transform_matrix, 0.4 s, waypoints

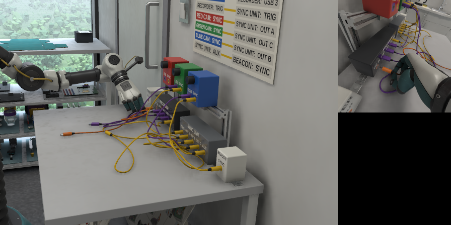R 639 -402 15, 39 -12 -91, -21 -98 4, 0, tips 18 37 106, 19 52 108, 7 45 63, -10 43 56, -22 42 51. Base. Camera -37 -1670 494, 50 81 -31, 85 -52 3
matrix: 0.894 -0.212 0.394 0.639 -0.178 -0.976 -0.121 -0.402 0.410 0.038 -0.911 0.015; gripper: 0.000; thumb: 0.018 0.037 0.106; index: 0.019 0.052 0.108; middle: 0.007 0.045 0.063; ring: -0.010 0.043 0.056; little: -0.022 0.042 0.051
base: 0.000 0.000 0.000

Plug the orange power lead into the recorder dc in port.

matrix: 0.897 -0.203 0.393 0.642 -0.174 -0.979 -0.109 -0.401 0.407 0.029 -0.913 0.015; thumb: 0.019 0.044 0.103; index: 0.020 0.046 0.104; ring: -0.011 0.044 0.055; little: -0.021 0.041 0.052
